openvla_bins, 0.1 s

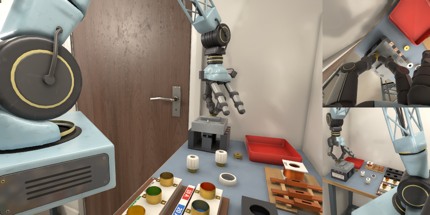R 212 6 715, 2 99 15, 27 13 -95, 3, tips 0 -12 175, 30 122 159, 0 14 178, -30 122 159. Camera 264, 0 -99 -17

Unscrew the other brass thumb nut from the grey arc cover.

128 128 127 130 99 119 0 128 128 128 128 126 129 128 128 128 128 126 129
